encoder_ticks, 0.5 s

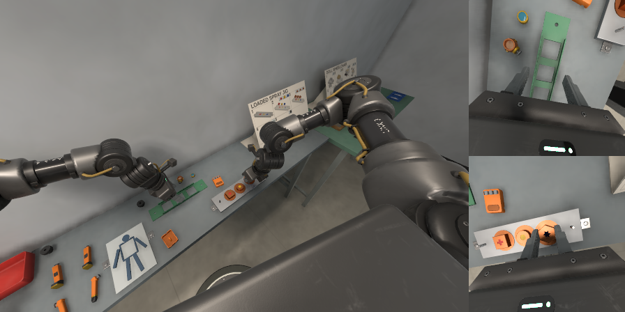R joints 92 40 -118 126 -56 -34 -29, 467 -236 50, 35 10 -93, 29 -96 0, 30. L joints 85 23 -104 103 -57 -10 -86, 506 77 51, 9 -30 -95, -96 -30 0, 67. Torso joints 736. Base. Camera 124 -29 630, 62 -24 -74, -36 -93 0
3089,2507,704,3480,1406,1664,1720,30,3019,2311,864,3219,1397,1940,1067,67,736,0,0,2048

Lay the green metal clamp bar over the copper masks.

3060,2508,702,3460,1427,1647,1695,0,2979,2303,849,3181,1427,1922,1022,67,736,0,0,2048
